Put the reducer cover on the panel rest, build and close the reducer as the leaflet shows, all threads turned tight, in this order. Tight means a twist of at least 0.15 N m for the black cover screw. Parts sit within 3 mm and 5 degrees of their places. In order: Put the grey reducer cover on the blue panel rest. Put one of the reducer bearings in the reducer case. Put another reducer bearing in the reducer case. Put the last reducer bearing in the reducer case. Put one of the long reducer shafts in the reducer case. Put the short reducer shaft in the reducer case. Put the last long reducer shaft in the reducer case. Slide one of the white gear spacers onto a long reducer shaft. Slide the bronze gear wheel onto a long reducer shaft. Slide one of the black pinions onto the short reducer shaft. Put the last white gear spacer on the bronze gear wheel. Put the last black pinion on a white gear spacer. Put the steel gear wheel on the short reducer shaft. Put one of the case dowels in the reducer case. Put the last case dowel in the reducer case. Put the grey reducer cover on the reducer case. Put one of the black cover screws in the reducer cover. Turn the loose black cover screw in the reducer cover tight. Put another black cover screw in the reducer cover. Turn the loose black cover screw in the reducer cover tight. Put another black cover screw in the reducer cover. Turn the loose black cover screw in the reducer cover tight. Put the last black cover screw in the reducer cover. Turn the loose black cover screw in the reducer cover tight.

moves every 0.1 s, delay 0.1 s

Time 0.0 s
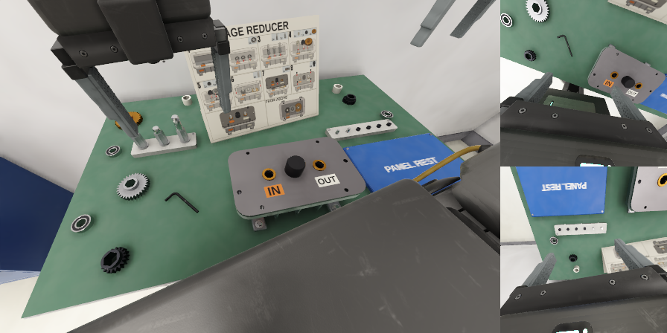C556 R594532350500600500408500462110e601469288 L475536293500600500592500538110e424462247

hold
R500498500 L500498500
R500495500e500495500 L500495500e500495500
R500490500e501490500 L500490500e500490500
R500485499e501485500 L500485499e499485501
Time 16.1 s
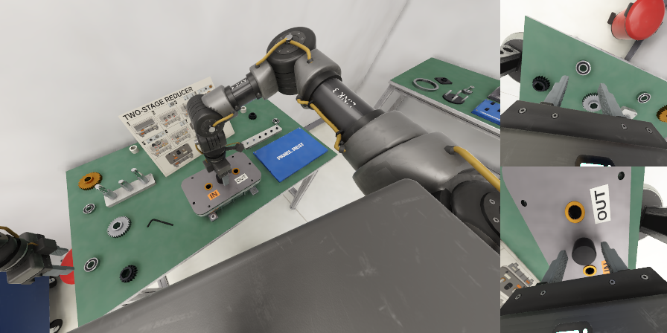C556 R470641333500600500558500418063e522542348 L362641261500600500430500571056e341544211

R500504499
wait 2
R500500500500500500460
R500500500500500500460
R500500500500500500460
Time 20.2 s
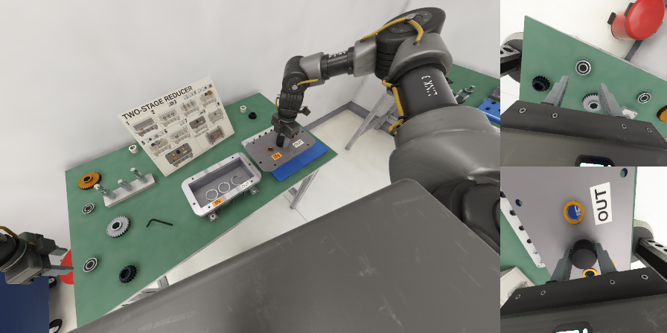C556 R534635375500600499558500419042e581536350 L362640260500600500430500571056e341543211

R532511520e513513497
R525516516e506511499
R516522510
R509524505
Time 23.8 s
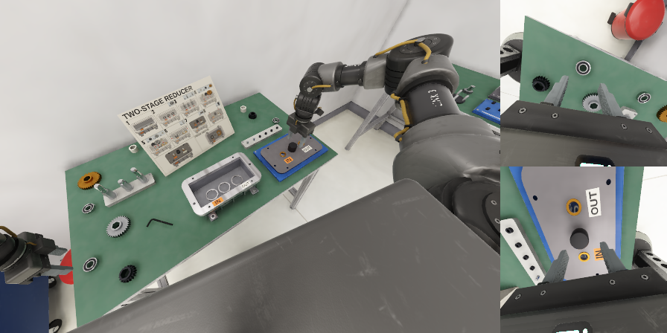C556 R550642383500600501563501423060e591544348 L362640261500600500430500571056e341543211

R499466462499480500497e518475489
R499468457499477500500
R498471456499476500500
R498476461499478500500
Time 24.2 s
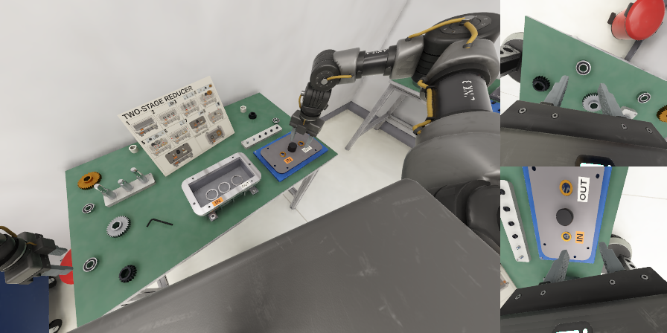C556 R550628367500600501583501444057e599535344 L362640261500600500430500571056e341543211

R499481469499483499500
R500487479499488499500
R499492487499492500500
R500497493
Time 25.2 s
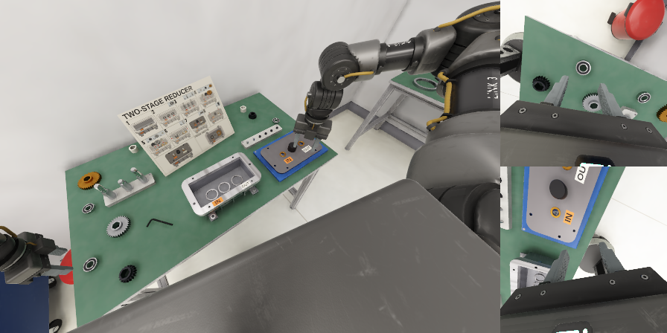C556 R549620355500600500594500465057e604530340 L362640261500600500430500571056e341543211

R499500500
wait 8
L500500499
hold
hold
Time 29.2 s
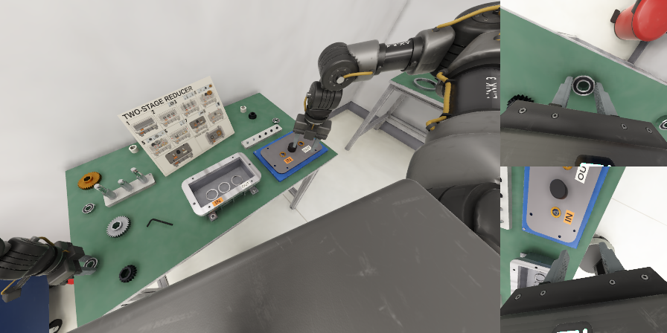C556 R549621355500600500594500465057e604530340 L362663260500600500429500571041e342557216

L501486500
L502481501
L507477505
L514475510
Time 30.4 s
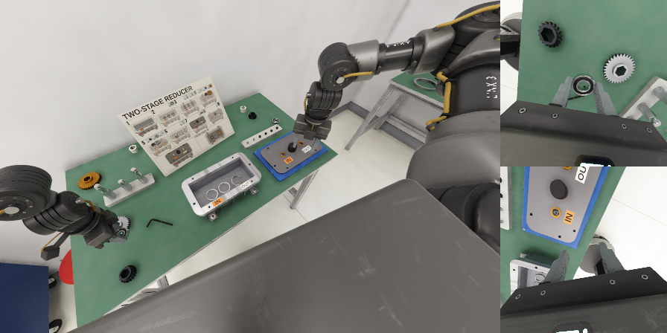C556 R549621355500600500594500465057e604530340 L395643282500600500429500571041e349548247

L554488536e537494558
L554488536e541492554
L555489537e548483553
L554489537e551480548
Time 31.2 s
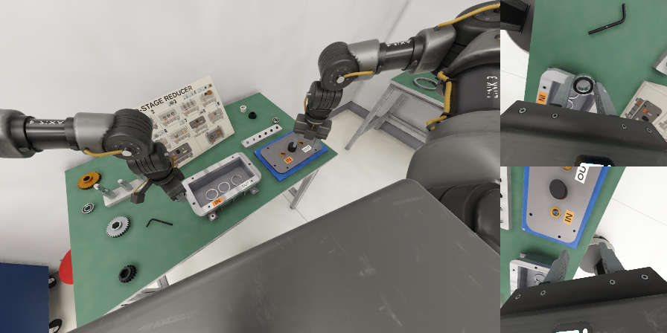C556 R549620355500600500594500465057e604530340 L439634312500600500429500571041e385540290

L541491527e541497519
L533493522e532496513
L522496515e523495508
L513496509e514491504
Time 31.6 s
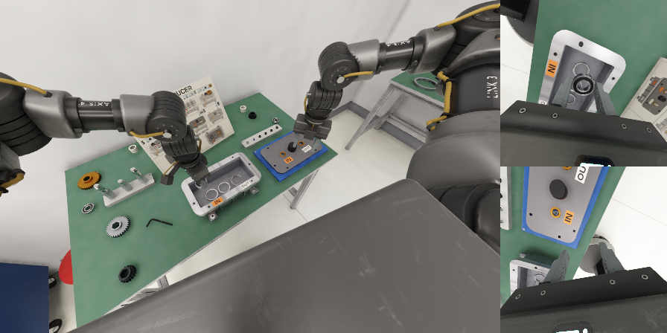C556 R549620355500600500594500465057e603529340 L455630323500600500429500571041e403538298

L506498504
hold
hold
hold
hold
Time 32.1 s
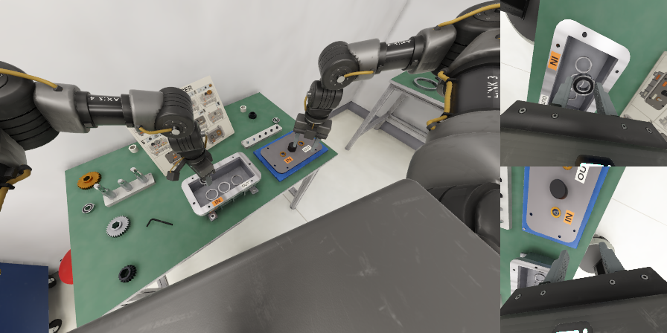C556 R549620355500600500594500465057e604530340 L457630324500600500429500571041e408536300

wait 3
L499504500
L499510499
L500519499
L500527499500500499500
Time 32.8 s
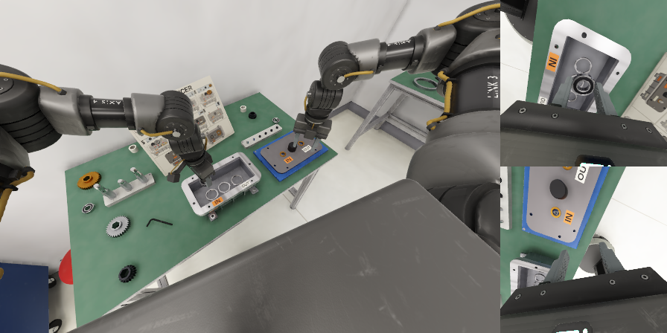C556 R549620355500600500594500465057e604530340 L457633324500600500429500571041e407537300

L500534500
L499536500
L500536500
L500533499
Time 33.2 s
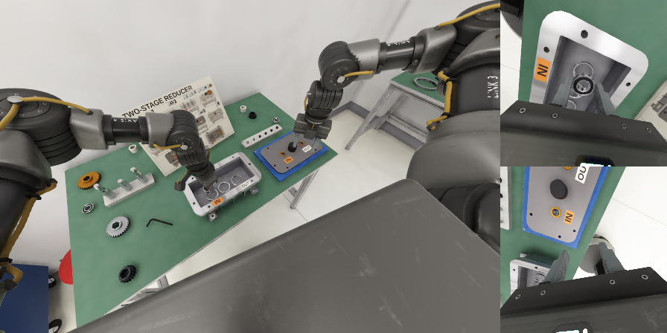C556 R549620355500600500594500465057e604530340 L457647324501600500429501571041e408547301

L501528499
L500523500
L500516500
L500511500
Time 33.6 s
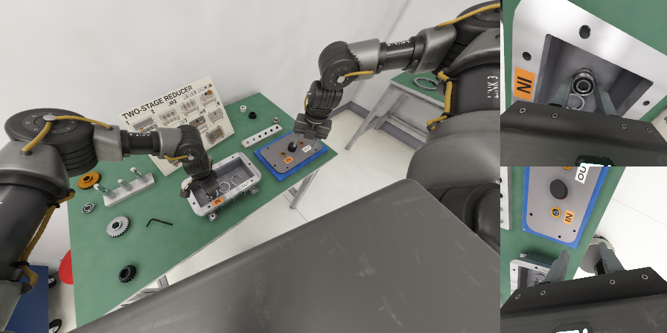C556 R549620355500600500594500465057e604530340 L457658324501600500429501571041e410556301

L500507500
L500504500
hold
hold
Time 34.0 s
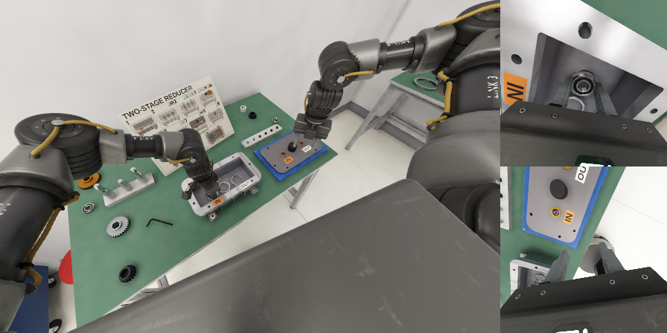C556 R549620355500600500594500465057e604530340 L457660324500600500429500571041e410559301

hold
L500500500500500500500
hold
hold
hold
L500500500500500500511
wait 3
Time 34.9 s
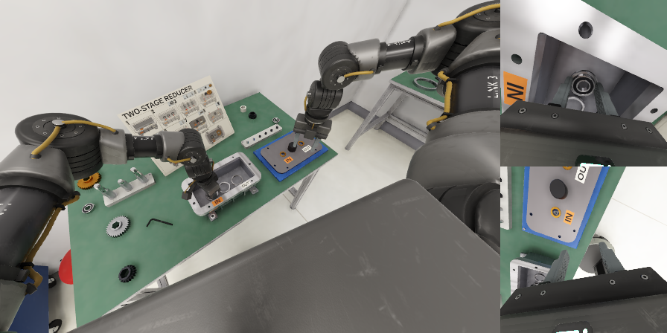C556 R549620355500600500594500465057e604530340 L457660324500600500429500571049e411558301

hold
hold
L500497499
L500492499
L499483500
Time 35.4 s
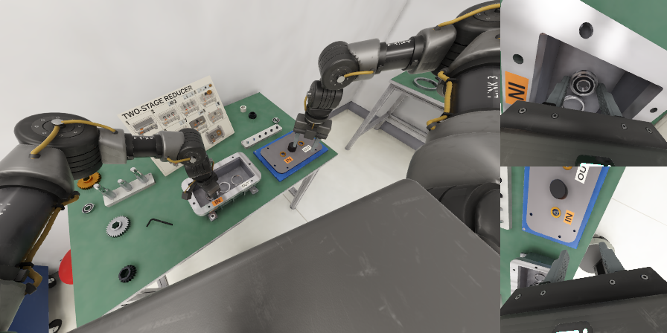C556 R549620355500600500594500465057e604530340 L457659324500600500429500571052e411558301

L499475500
L497467499
L494463498
L486464495500498500500
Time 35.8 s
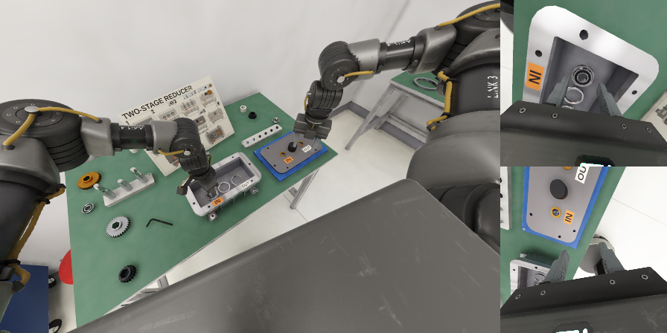C556 R549620355500600500594500465057e604530340 L456648324500600501429500571052e408552301

L475469492
L463478488499497500500
L452487485499496500500
L442495481499495500500
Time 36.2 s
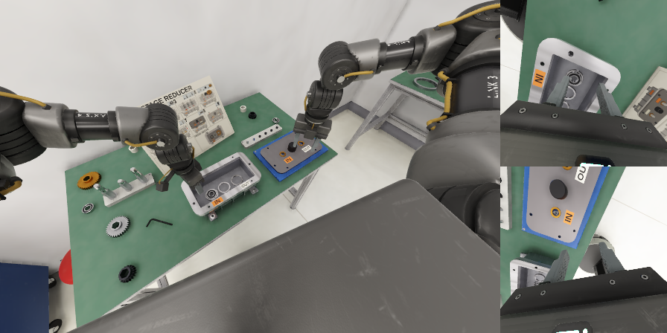C556 R549620355500600500594500465057e604530340 L445637320500600500427500568052e398542297

L436500479500495500500e445494466
L434502479500495500500e447496462
L434502479500494500500e451497459
L434502481500494500500
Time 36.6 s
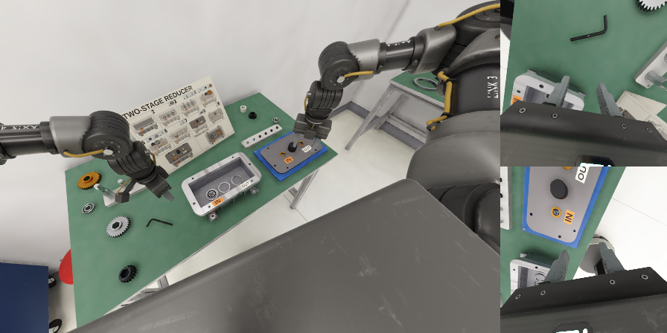C556 R549620355500600500594500465057e604530340 L419637312500600501422500563052e377540284

L434502485500495500503
L432502490500495500500
L432503494499495500500
L432502498499494500500
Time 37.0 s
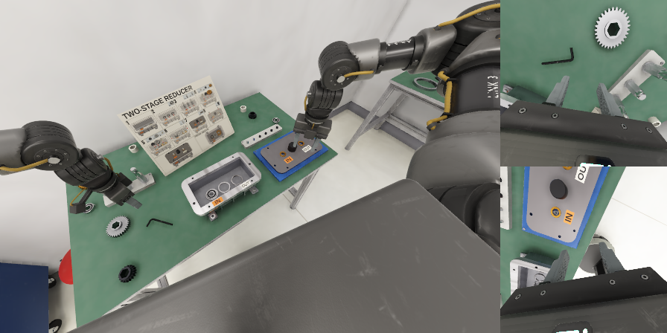C556 R549620355500600500594500465057e604530340 L391638306501600501417500556055e360540266

L432502502500494501500e487498478
L431502505500494501500
L432502506500495501500
L434502505500495500500
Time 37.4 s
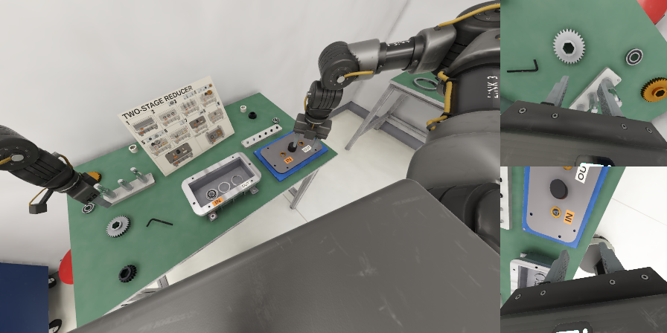C556 R549620355500600500594500465057e604530340 L363639307501600500413501549055e353540255

L439502505501495501500
L449501505501496501500
L459501504500497501500e502510507
L473500504
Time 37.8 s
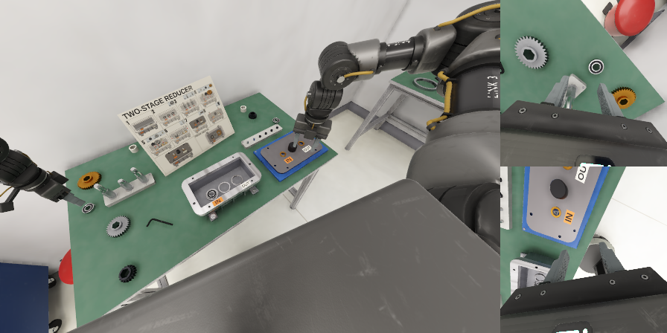C556 R549620355500600500594500465057e604530340 L340639309501600500410501544055e353542255

L483501502500498501500
L492500502
hold
L500500500
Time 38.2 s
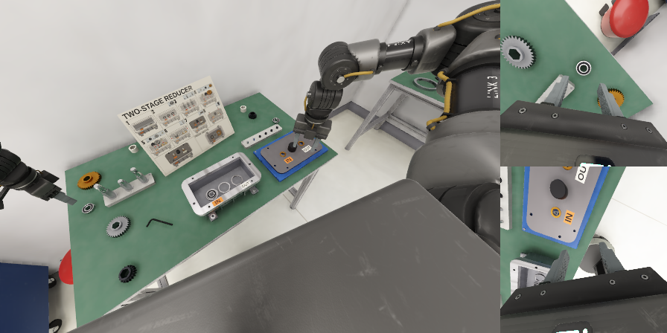C556 R549620355500600500594500465057e604530340 L333640310500600500409500542055e354545257

hold
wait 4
L500505500
L501511500
L501522499
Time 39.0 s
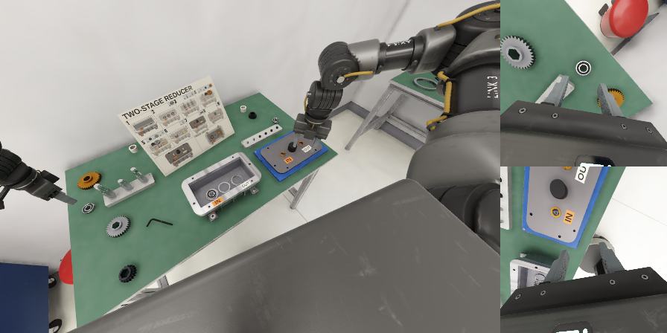C556 R549620355500600500594500465057e604530340 L333640310500600500409500542055e354545257

L500530500
L499535499500501500500
L500535500
L500530500
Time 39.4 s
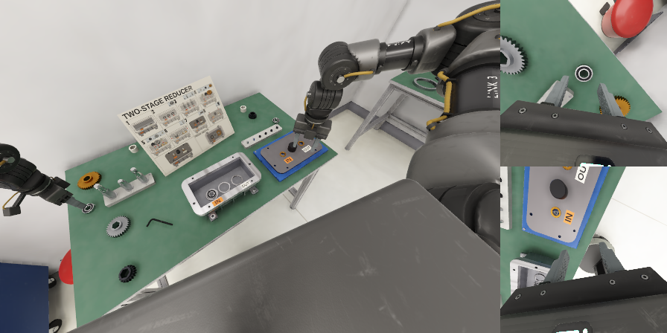C556 R549620355500600500594500465057e604530340 L333651310500600500409500542055e355552259

L501523500500500500500
L500516500
L500510500
hold
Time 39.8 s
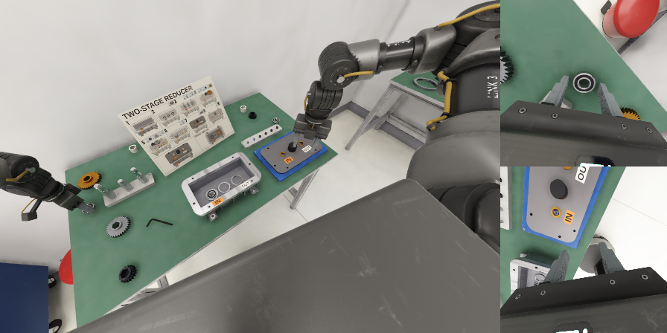C556 R549620355500600500594500465057e604530340 L333662310500600500410500543055e358560262

hold
hold
hold
L500500500500500500460
L500500500500500500460
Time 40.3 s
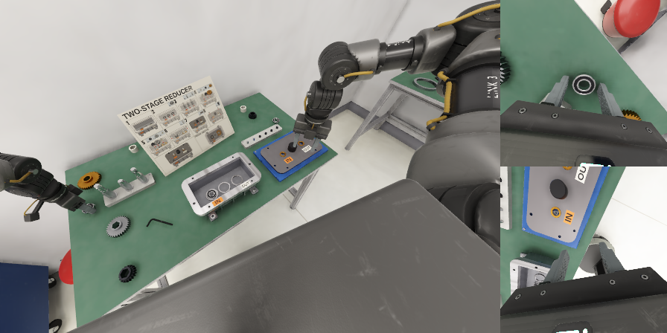C556 R549620355500600500594500465057e604530340 L333663310500600500410500543055e358561262

L500500500500500500460
L500500500500500500460
L500500500500500500490
L500500500500500500490
L500500500500500500490
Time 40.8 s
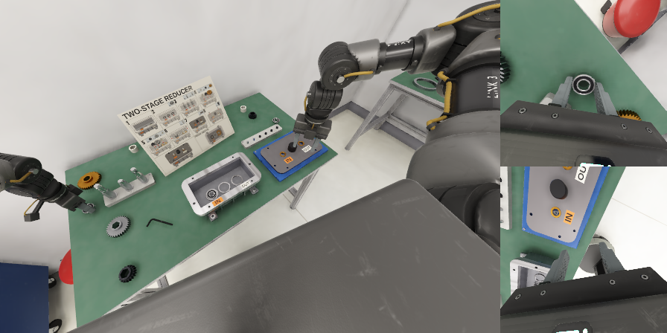C556 R549620355500600500594500465057e604530340 L333663310500600500410500543041e358561262

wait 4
L500496500
L500492500
L501486500
L503482499
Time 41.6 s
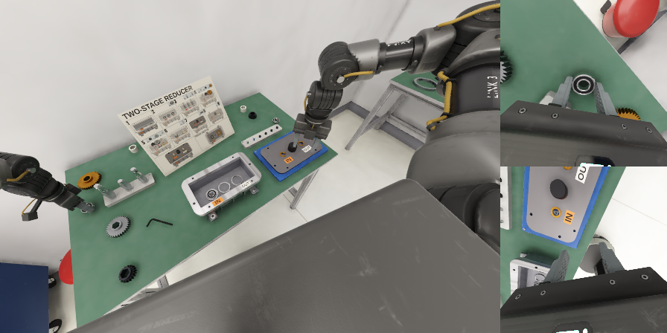C556 R549620355500600500594500465057e604530340 L333661310500600500410500543041e358560262

L510477498
L518474496
L529476494
L540479492
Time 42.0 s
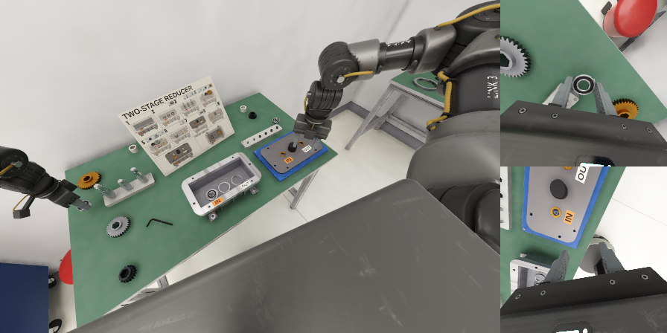C556 R549620355500600500594500465057e604530340 L338652309500600500410500543041e354553258

L552484490
L561488489
L566490489
L566491488
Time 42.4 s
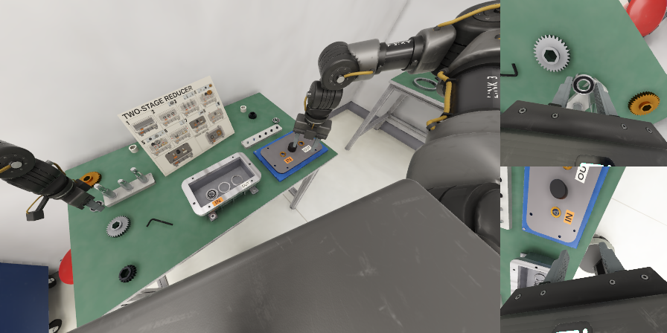C556 R549620355500600500594500465057e604530340 L357646306500600500410500543041e351547252

L567491488e506495512
L567492489e511494520
L567492491
L566491496
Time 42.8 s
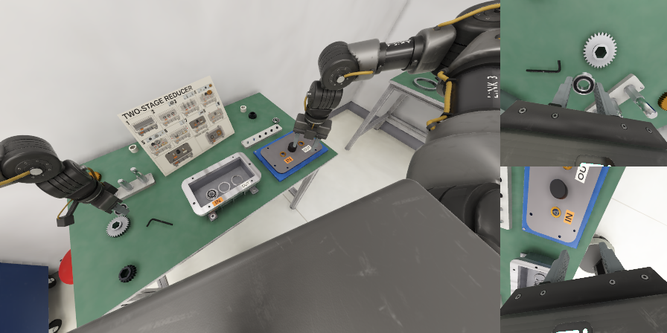C556 R549620355500600500594500465057e604530340 L387642300500600501410500543041e353545256

L565491504
L563491511
L562492519
L562491525e548487547
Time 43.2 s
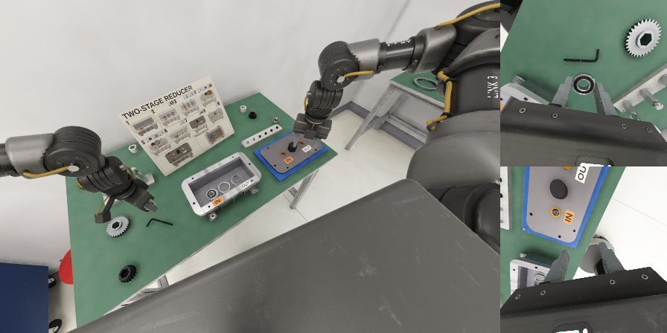C556 R549620355500600500594500465057e604530340 L413638303500600500410500543041e364545272

L560491530e553482544
L560490532e557485540
L559491532e555493533
L558491533e557497529
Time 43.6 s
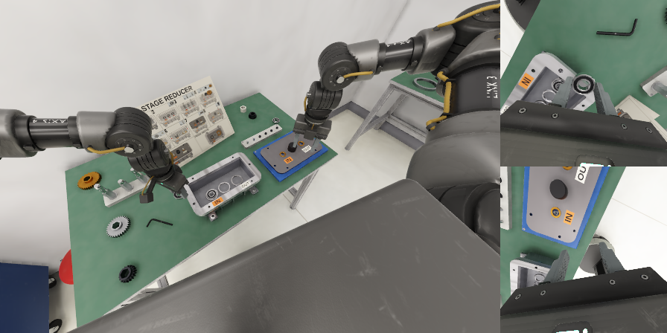C556 R549620355500600500594500465057e603530340 L438635315500600499410500543041e385540290

L556491532e555497524
L552492529
L544493524
L536494520
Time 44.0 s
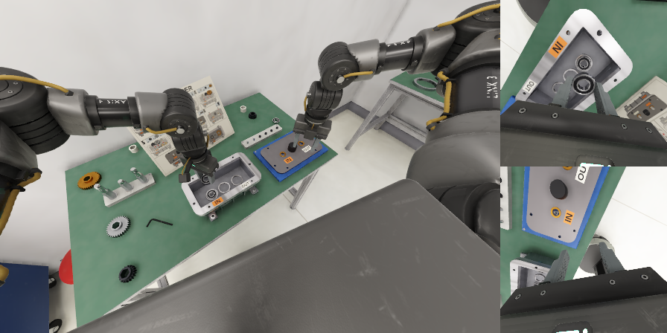C556 R549620355500600500594500465057e604530340 L461631327500600499410500543041e409539300

L523496513
L514497508
L506498504
hold
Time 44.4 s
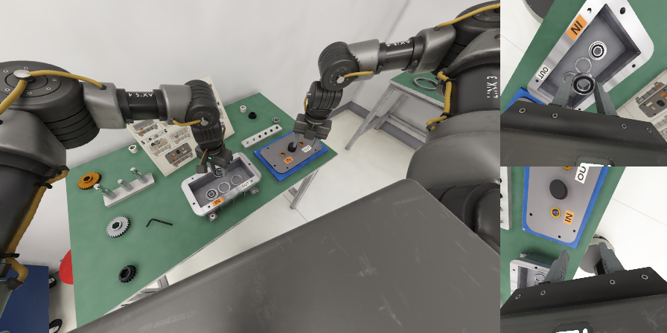C556 R549620355500600500594500465057e604530340 L470630333500600500410500543041e421538303

L500500500
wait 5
L500504499
L499510500
L499520500
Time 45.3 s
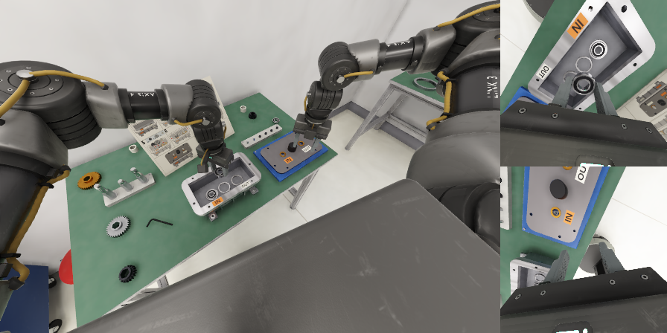C556 R549620355500600500594500465057e604530340 L470630333500600500410500543041e421539303

L500527500
L500534500
L500535500
L500536500
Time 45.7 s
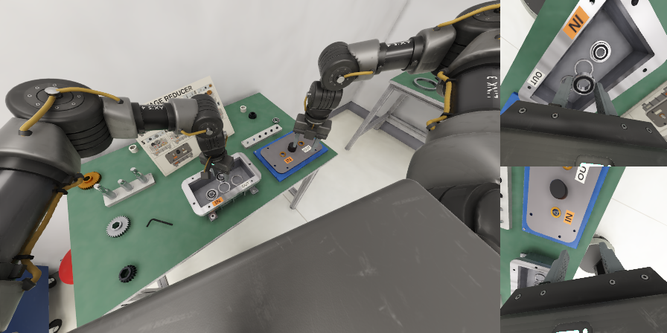C556 R549620355500600500594500465057e604530340 L470641333500600500410500543041e423546304

L500534499
L499529499
L500522500
L500516500
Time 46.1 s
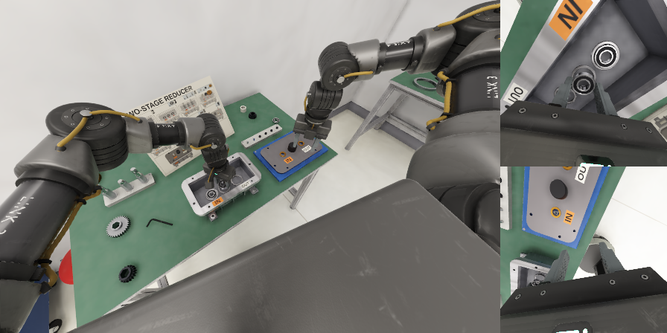C556 R549620355500600500594500465057e604530340 L470655333500600500410500543041e425556304

L500511500
L500507499
L500505499
hold
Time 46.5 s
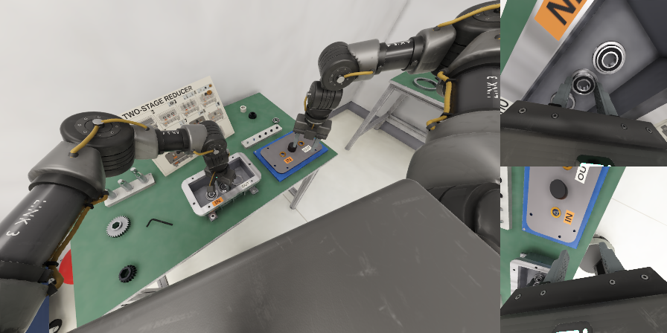C556 R549620355500600500594500465057e604530340 L470660333500600500410500543041e425560303

hold
L499501499500500500511
hold
hold
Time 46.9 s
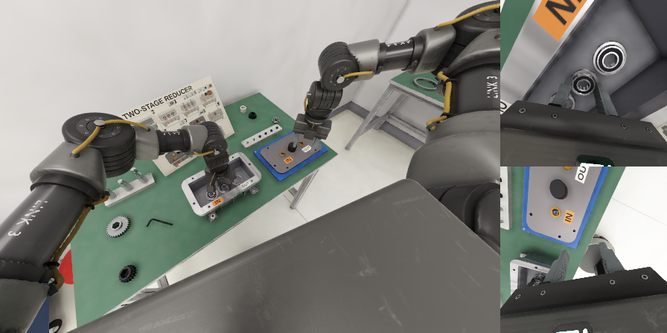C556 R549620355500600500594500465057e604530340 L470661333500600500410500543041e426560304

hold
hold
hold
L502498499
L502494499
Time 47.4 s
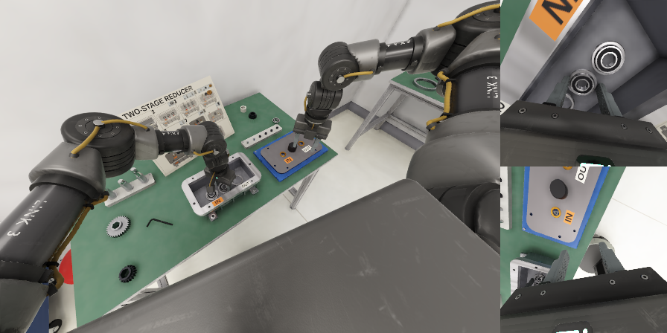C556 R549620355500600500594500465057e604530340 L469660333500600500410500543051e426560303

L500486500
L499479499
L498472499500498500500
L495470498500495500500
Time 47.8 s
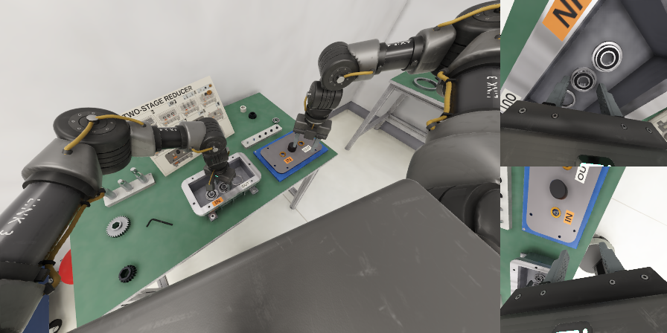C556 R549620355500600500594500465057e604530340 L470656333500600500410500543052e425557304

L490471496500489500500
L485475493500483500500
L479482490500476500500e475486496
L474488487499471500500e473485494
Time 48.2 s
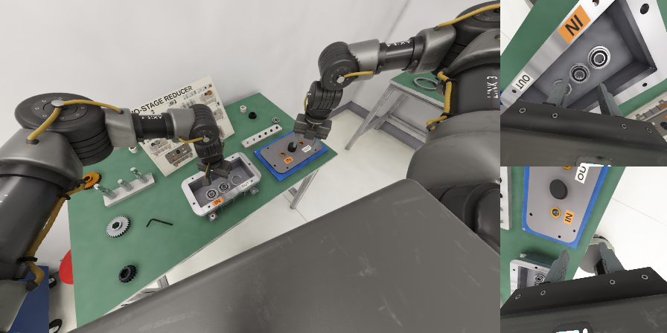C556 R549620355500600500594500465057e603530340 L466644331500600501404500530052e418550303

L470492485499467500500e469489492
L468494485500465500500e464497490
L467495485500463500500e465495488
L466497484499462500497e467491487
